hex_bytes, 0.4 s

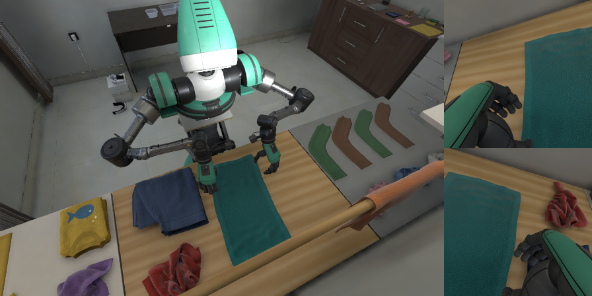R -22 804 431, 20 95 23, 1 23 -97, 50, tips 15 14 124, 21 79 126, 4 79 125, -13 80 122, -27 82 109. L 185 804 508, -31 95 2, -67 -23 71, 51, tips 15 -14 125, 21 -80 125, 4 -80 126, -13 -80 122, -27 -82 109. Base. Camera 1738, 1 80 61, 100 -1 0

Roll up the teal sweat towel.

8A498A7CF7756F14D07928008008008008008008008008008008008008008008009086977DF8816D9B5C78B800800800800800800800800800800800800800800800800800800
